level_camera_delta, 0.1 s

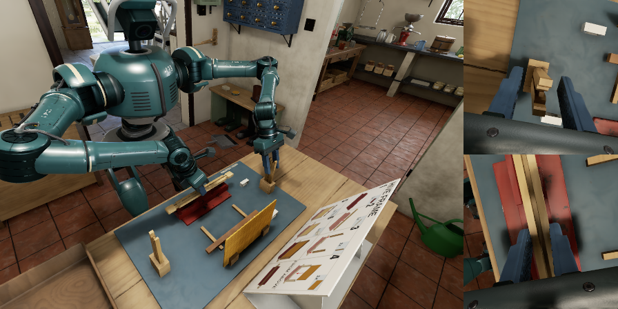R -65 558 542, 27 93 25, 70 -1 -72, 21. L 184 523 634, 24 94 -25, -72 0 -69, 40. Base. Camera 648, 4 60 80, 100 -7 0

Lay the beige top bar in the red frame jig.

R497516506501500500479 L500500500500500500500 B500500500
